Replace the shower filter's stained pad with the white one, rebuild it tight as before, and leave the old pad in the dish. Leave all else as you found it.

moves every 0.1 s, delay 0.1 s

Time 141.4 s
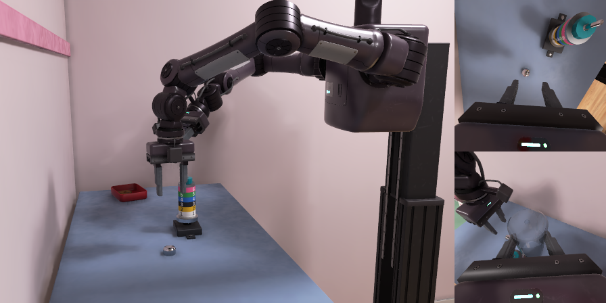C511 R462548550449557436421500562057e529488660 L465578510500600500588500547050e527481478

R522493486500494500500 L499530490500484500500
R515502491500496500500 L500527494500486500500
R508507495500497500500 L501519497500490501500
R505509498 L502511499500491501500
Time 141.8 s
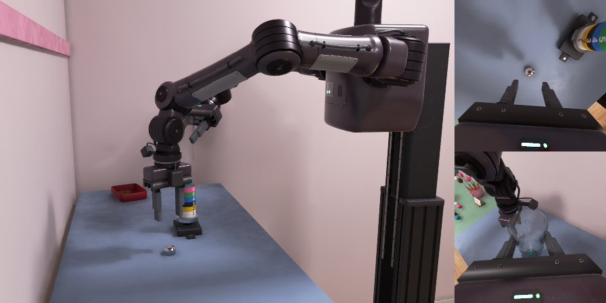C511 R470546544454558432417500556057e529488660 L464590506501600500577499564050e526488478

R503506499 L502505500500474500500
L501501500500459500500
L502501500500470500500
L502502499500486500500
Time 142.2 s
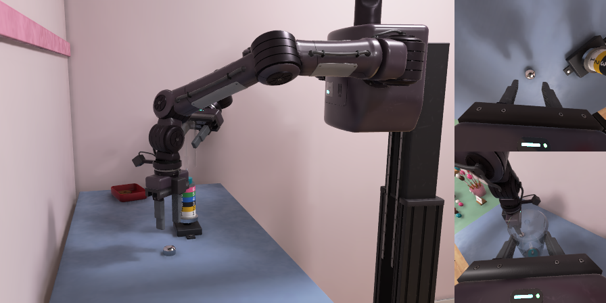C511 R470549544455558432416500555057e529489660 L464593507500600500547500588050e526493477

L502506499500492500500
L501509500500491501500
L501512500500488501500
L502513499500486500500
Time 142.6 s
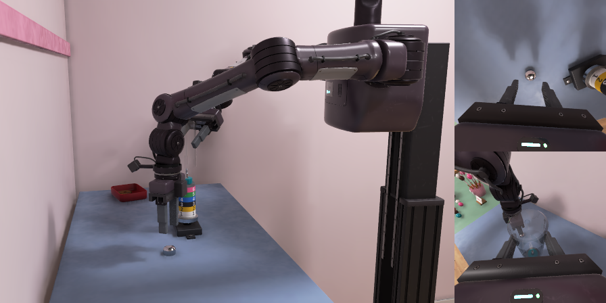C511 R470549544455558432416500555057e529489660 L464597506500600500527500596050e526497477

L502513500500486500500
L502510500500489500500
L502507500500493500500
L502503500500495500500
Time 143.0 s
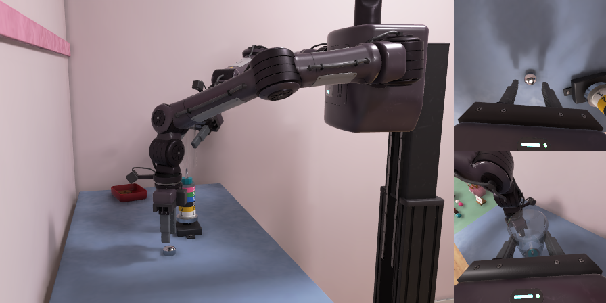C511 R470549544455558432416500555057e529489660 L464602506500600500508500600050e526501479

L502501500
hold
hold
R501504500 L502504499
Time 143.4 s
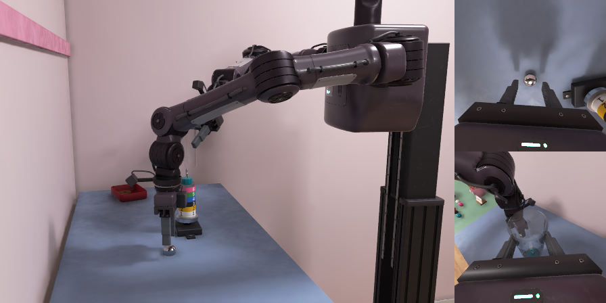C511 R470549544455558432416500555057e529489660 L464603507500600500505500600050e526502479

R501509500 L502509499
R501515500 L502513499
R501520500 L501514500
R501519500 L502512500
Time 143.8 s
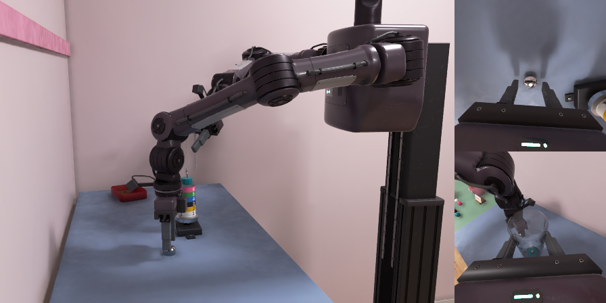C511 R470553544455558432416500555057e528491659 L464607506500600500505500600050e526504481

R502516500 L502507500500500501460
R502512500 L502503499500500501460
R501508499 L502500499500500500460
R501504500 L502499500
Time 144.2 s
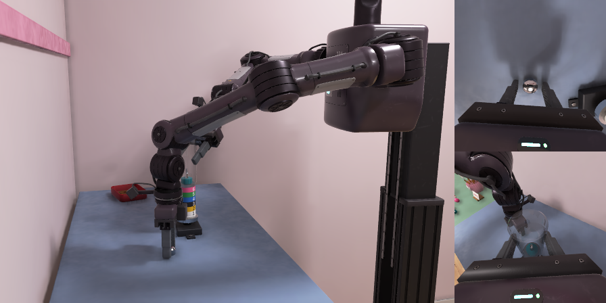C511 R470561544455558431416500554057e527495658 L464611506500600500505500600050e526506482

R501501500
L502499499500500500466
L502499499
hold
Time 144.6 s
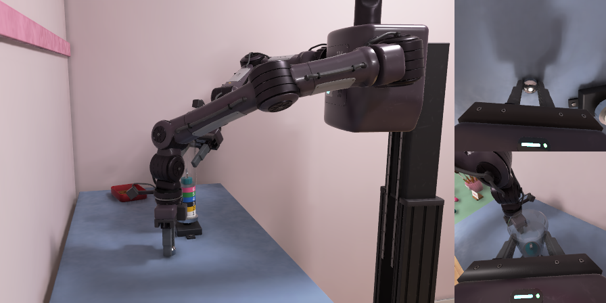C511 R470562544455558432416500555057e527495658 L464611506500600500505500600030e526507482

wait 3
R502504500
R502510500
R501518499
R501525499e495510493
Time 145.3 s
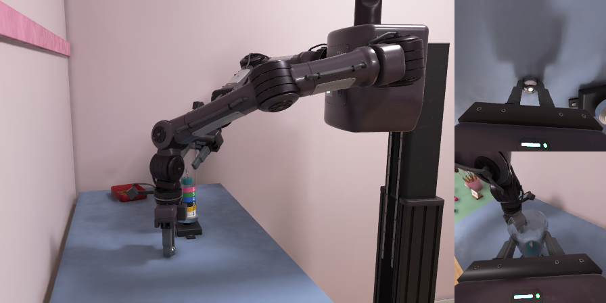C511 R470565544455558432416500555057e527496658 L464611506500600500505500600030e526507482

R501529500e494512490
R501529500
R502523500
R502516500
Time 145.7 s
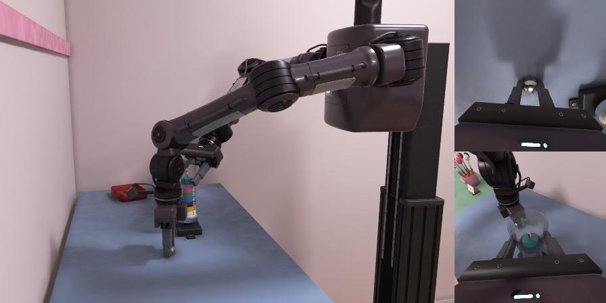C511 R470577544456558432416500554057e525501655 L464611506500600500505500600030e526507482

R501512500
R502510500
R501509500
R501507500
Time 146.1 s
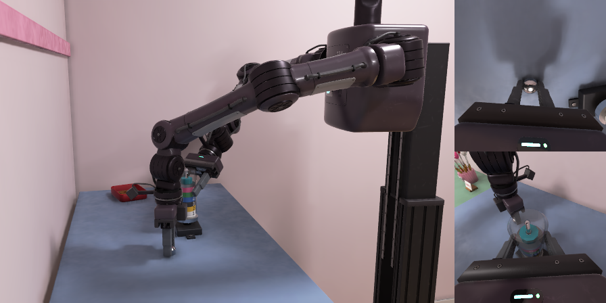C511 R470584544455558432416500555057e525505653 L464611506500600500505500600030e526507482

R502504500
hold
hold
R501500500500500500523 L502494500500499500500
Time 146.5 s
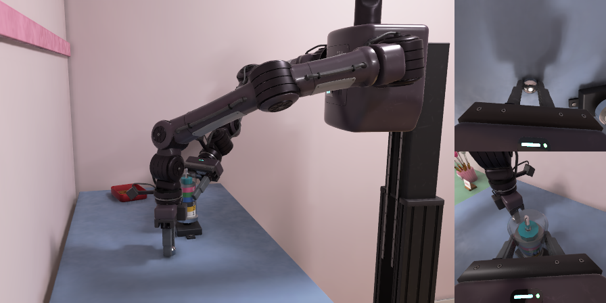C511 R470586544455558431416500555057e525506653 L464611506500600500505500600030e526507482

L502487500500497500500
L502475499500493500500
L502465499500490500500
L502457499500489500500
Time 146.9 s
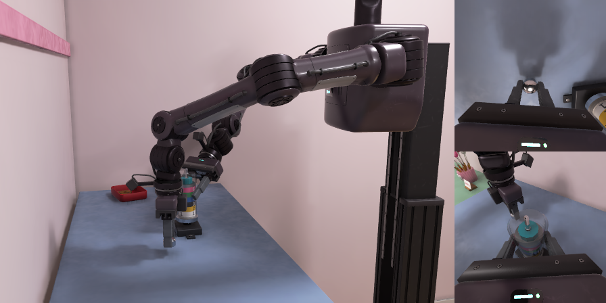C511 R470586544455558431416500554060e525506653 L464603506500600500498500600030e526503480

R501499499 L502452500500487500500
L502449504500486500500e499468497
R502499500 L504450509500485499500e499460506
R504499504 L506453517500484499500e499463512
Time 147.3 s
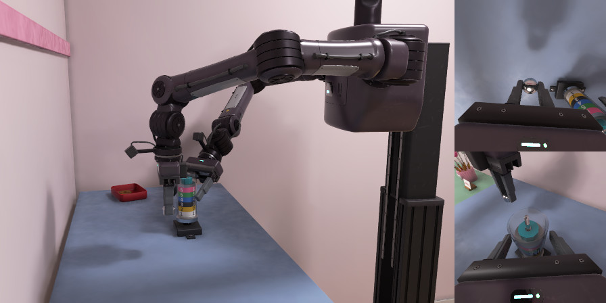C511 R470586544455558431416500554080e525506653 L464579508500600500474500597030e527487475

R507498510 L507458525500483500500e499469516
R512497517 L508466533500483500500e498475522
R517497524 L509473541500484500500e497482527
R521496532 L510480545500485500500e497485531
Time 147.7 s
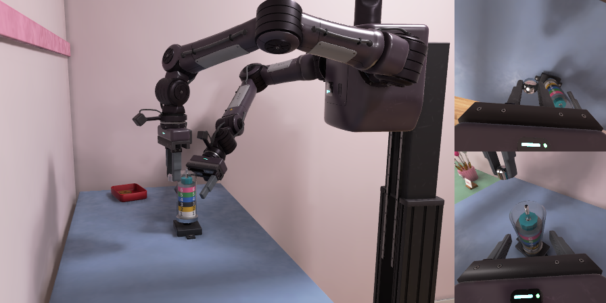C511 R475585551455558432416500555080e529505659 L467564523500600500451500587030e527474482

R524494536 L511485546500486500500e497489533
R525488537 L510489541500488500500e498493531
R524484534 L508493534500489500500e499496527
R521482528 L506500523501490500500
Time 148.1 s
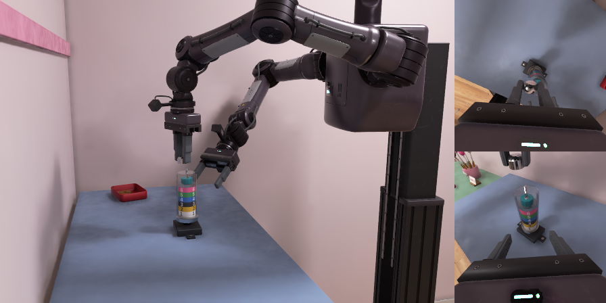C511 R484581566455557431416500555080e540501670 L471559540500600499436500577030e527470492

R516482521 L504507515501492500500
R511487513 L503511507501494500500
R506492508 L502511502500496500500
R503496503 L501506500500498500500
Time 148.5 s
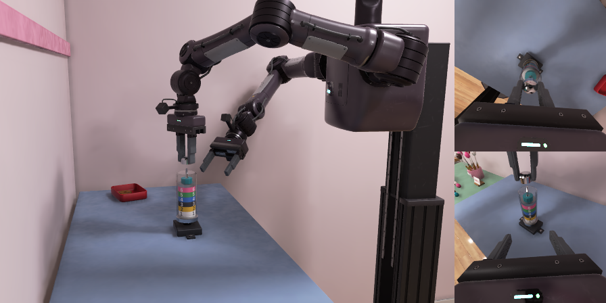C511 R491575575455557431416500555080e554497679 L472562546500600500428500569030e526472497

hold
hold
hold
hold
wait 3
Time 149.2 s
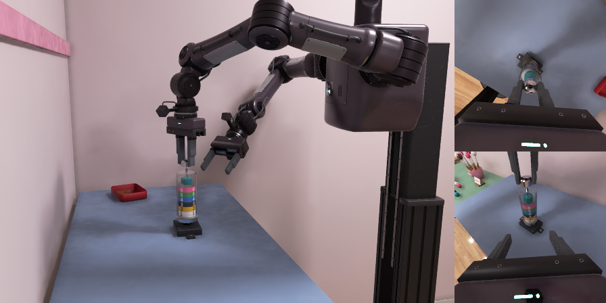C511 R491574575455558431416500555080e556497680 L472563546500600500427500568030e526473498

hold
L502504498
L502507498
L501508499
L501508499500503501500
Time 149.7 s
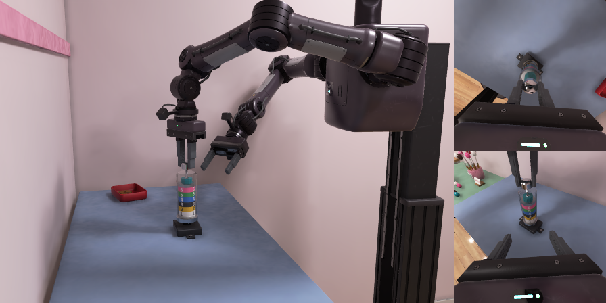C511 R491575575455558431416500555080e556497680 L472566546500600500427500568030e525474497

L502505499500522501500
L501501499500542500500
L501501499500550500500
L501501499500552500500
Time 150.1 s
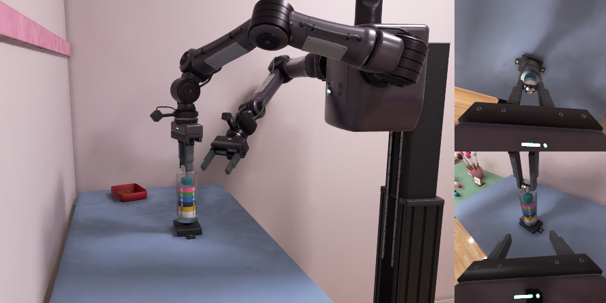C511 R491574575455557431416500554080e556497680 L472567546500600500462500592030e526473499

L501501499500552500500e504487511
L501501499500552500500e503492508
L501501499500552500500e501499505
L501501499500551500500e500501503
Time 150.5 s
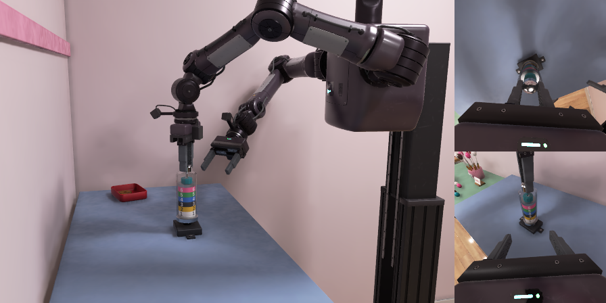C511 R491575575455558431416500554080e556497680 L472567546500600500539500592030e527468501

R501499499 L501501499500552500500e499502503
L502501499500552500500e499502503
L502501499500551500500e499503503
L502501499500552500500e499503503
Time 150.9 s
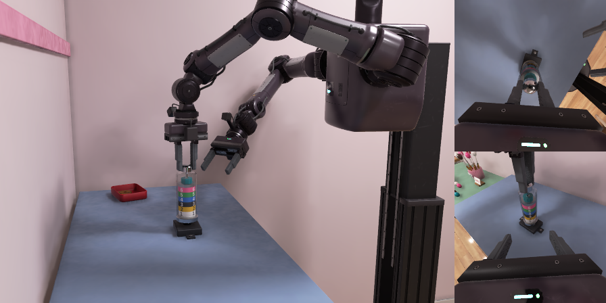C511 R491575575455558431416500554080e556497680 L472567546500600500596500527030e527468501

L502501499500552500500e499503502
L502501499500552500500e500500504
L502501499500552500500
L502501499500548500500
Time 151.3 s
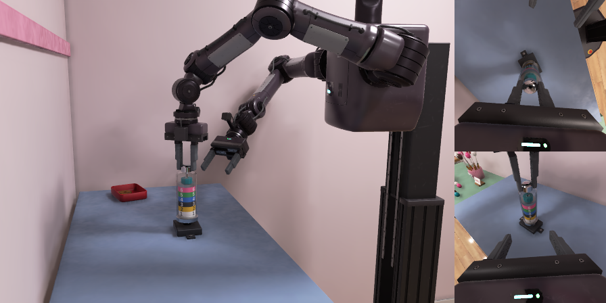C511 R491574575455558431416500554080e556497680 L472567546500600500587500450030e528466502

L501501499500530500500
hold
hold
hold
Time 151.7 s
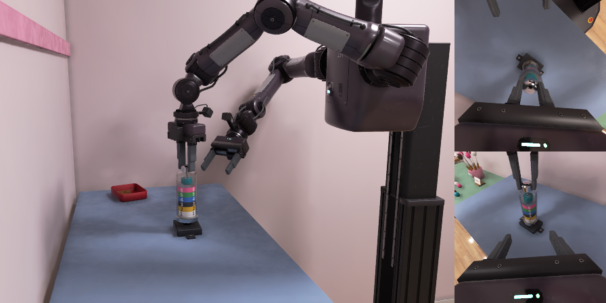C511 R491574575455558431416500555080e556497680 L472567546500600500570500429030e529464504

L501501499500500500510
hold
hold
hold
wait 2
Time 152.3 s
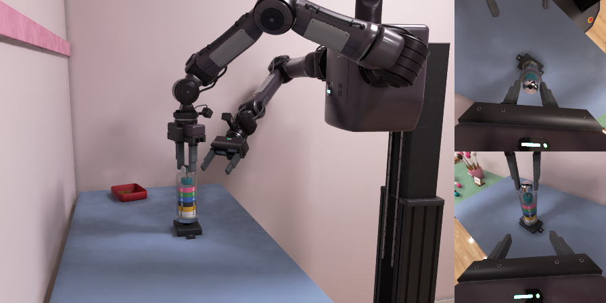C511 R491575575455558431416500554080e556497680 L472568546500600500570500429040e529464504

L502499499500487500500
L502499499500466500500
L502499499500452500500
L501499498500447500500
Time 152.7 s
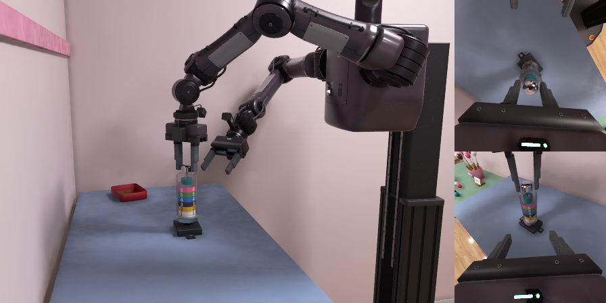C511 R491574575455558431416500555080e556497680 L472568546500600500594500466040e527467502

L501499499500446501500
L502499499500447501500
L502499499500447500500
L502499499500447500500
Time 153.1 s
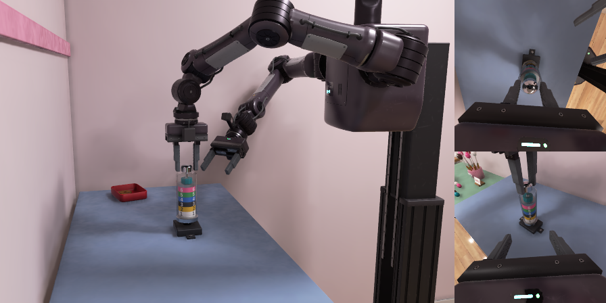C511 R491575575455558431416500554080e556497680 L472568546500600500593500537040e526472499

L502499499500447500500
L501500499500447500500e498510501
L502500499500447500500e500501503
L502499499500447500500e500499504
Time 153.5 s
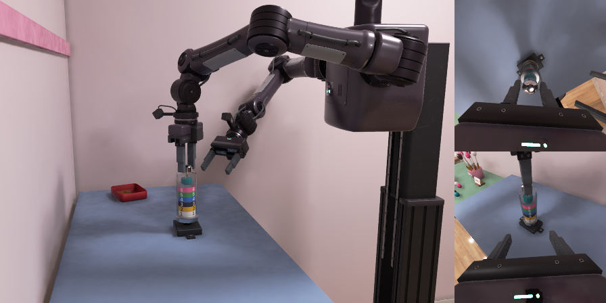C511 R491575575455558431416500555080e556497680 L472568546500600500536500593040e525477497

L502498499500447500500e500501503
L502499499500447500500e500502503
L501499499500447501500e500501502
L501499499500447501500e499502503
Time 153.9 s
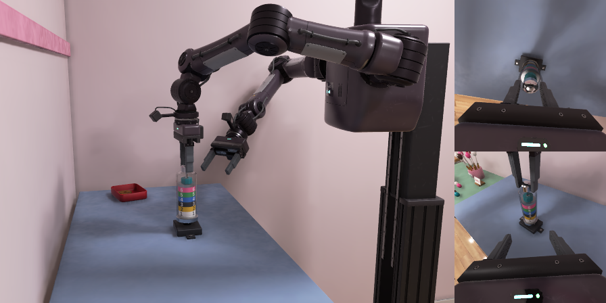C511 R491575575455558431416500555080e556497680 L472567546500600500447500585040e525477497

L502499499500447500500e500500504
L502500499500447500500e500501504
L501499499500447500500e500502503
L501499499501447500500e499503503
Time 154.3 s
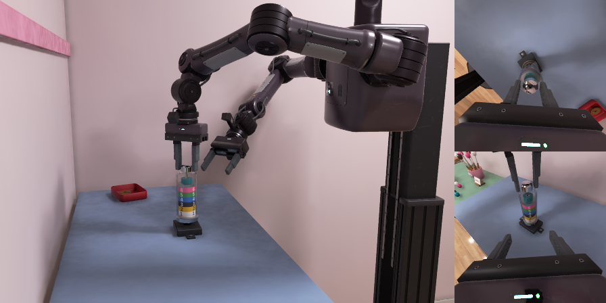C511 R491575575455558431416500554080e556497680 L472567546500600500404500529040e525476497

L502499499500447500500e500501503
L502499499500447500500e500500504
L502499499500447500500e499503504
L502499499500446500500e499503504
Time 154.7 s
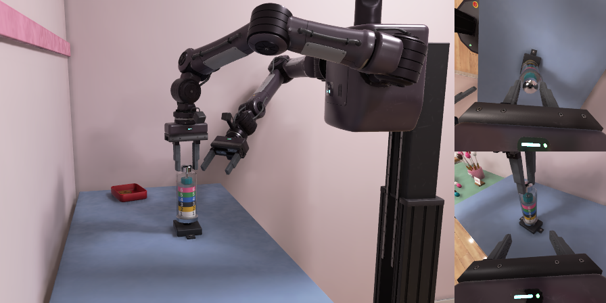C511 R491574575455557431416500555080e556497680 L472567546500600500419500441040e525477497

L501500499500447500500e500501503
L501499499500447500500e500502502
L502499499500447500500
L502499498500447500500
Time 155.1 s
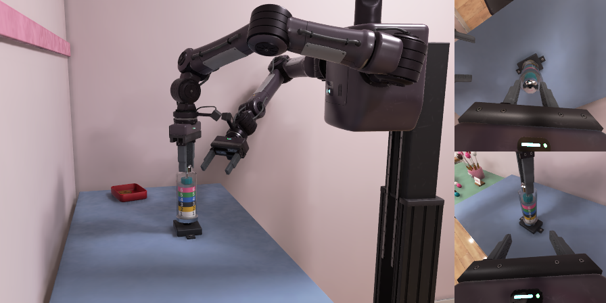C511 R491575575455558431416500554080e556497680 L472567546500600500478500402040e525477497

L502500498500459501500e498509501
L502500498500481501500
L501499499
hold
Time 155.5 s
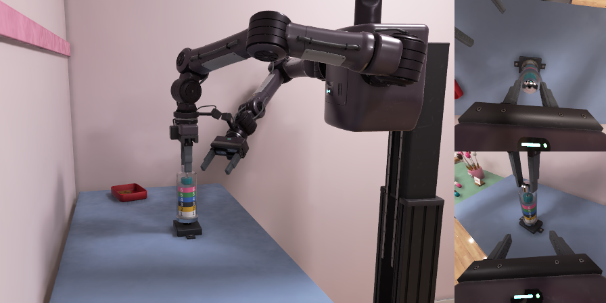C511 R491575575455558431416500554080e556497680 L472567546499600500525500403040e524480496

L502499499500500500460
hold
hold
hold
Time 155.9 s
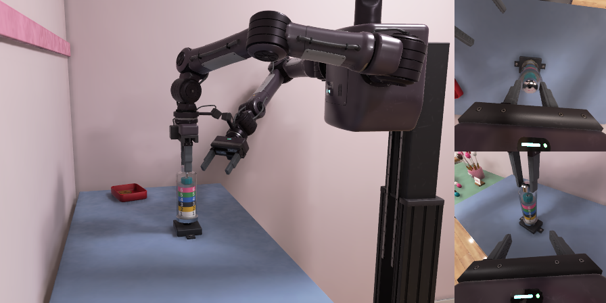C511 R491575575455558431416500555080e556497680 L472567546499600500525500403032e524480496

hold
hold
L502500499500512500500
L502500499500534500500
L502500499500549500500
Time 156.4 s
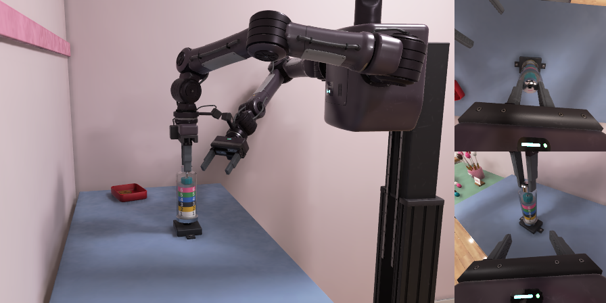C511 R491575575455558431416500555080e556497680 L472567546499600500510500401030e524479496

L502500499500554499500e502489510
L502500499500554499500
L502500499500554500500
L502500499500554500500e503488510
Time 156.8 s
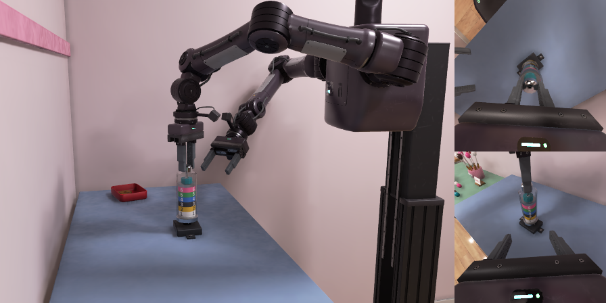C511 R491575575455558431416500554080e556497680 L472567546500600500434500424030e526473498

L502500499500554500500
L502500499500554500500
L502500499500554500500
L502500499500553500500e501498506
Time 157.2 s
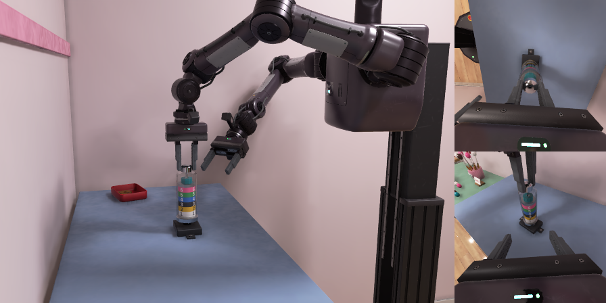C511 R491575575455558431416500554080e556497680 L472567546500600500401500488030e527469500

L502500499500553500500e499503503
L502500499500554500500e499503503
L502500499500554500500e499503504
L502500499500554500500e499502504
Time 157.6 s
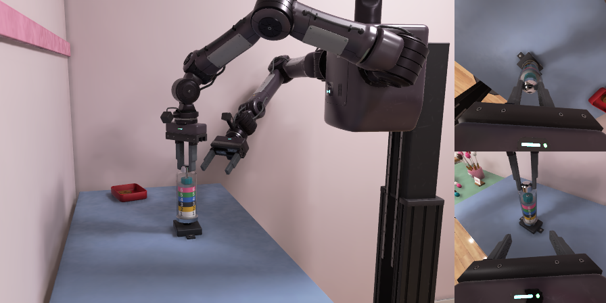C511 R491575575455558431416500555080e556497680 L472567546500600500424500565030e527467501

L502500499500554500500e499502504
L502500499500554500500e499503503
L502500499500554500500e499503503
L502500499500553500500e499504503
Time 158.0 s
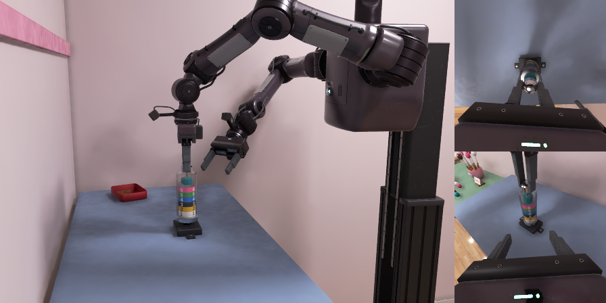C511 R491575575455558431416500554080e556497680 L472567546500600500497500600030e527467501

L502500499500554500500e499503503
L502500499500554500500e499503503
L502500499500554500500e499502504
L502500499500554500500e500502502
